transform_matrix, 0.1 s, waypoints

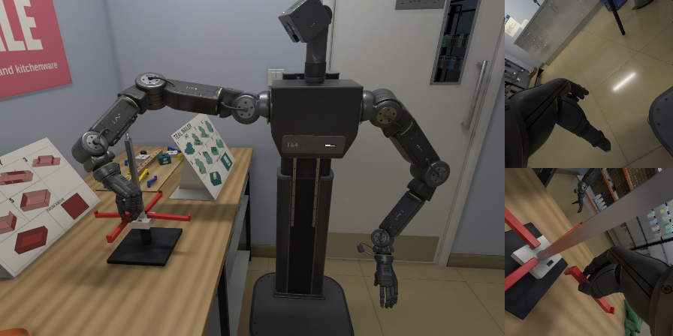R 386 -499 957, 25 -8 -97, -2 100 -8, 8, tips 13 28 105, 18 48 105, 3 47 105, -8 34 55, -18 33 50. L 171 268 523, 0 0 -100, -100 0 0, 81, tips 13 10 103, 18 -89 104, 3 -90 105, -11 -90 102, -24 -88 86. Base. Camera 1038 -104 1386, -91 -9 -39, -9 100 -2
right matrix: -0.969 -0.016 0.247 0.386 -0.036 0.996 -0.077 -0.499 -0.245 -0.084 -0.966 0.957; gripper: 0.008; thumb: 0.013 0.028 0.105; index: 0.018 0.048 0.105; middle: 0.003 0.047 0.105; ring: -0.008 0.034 0.055; little: -0.018 0.033 0.050
left matrix: 0.000 -1.000 -0.002 0.171 -1.000 0.000 -0.001 0.268 0.001 0.002 -1.000 0.523; gripper: 0.081; thumb: 0.013 0.010 0.103; index: 0.018 -0.089 0.104; middle: 0.003 -0.090 0.105; ring: -0.011 -0.090 0.102; little: -0.024 -0.088 0.086
base: 0.000 0.000 0.000

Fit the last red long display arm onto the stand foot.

right matrix: -0.970 -0.021 0.242 0.384 -0.040 0.996 -0.074 -0.498 -0.240 -0.082 -0.967 0.954; gripper: 0.000; thumb: 0.013 0.040 0.101; index: 0.018 0.041 0.103; middle: 0.004 0.043 0.103; ring: -0.008 0.034 0.056; little: -0.018 0.033 0.051
left matrix: 0.000 -1.000 -0.001 0.170 -1.000 0.000 -0.001 0.269 0.001 0.001 -1.000 0.523
base: 0.001 0.000 0.000
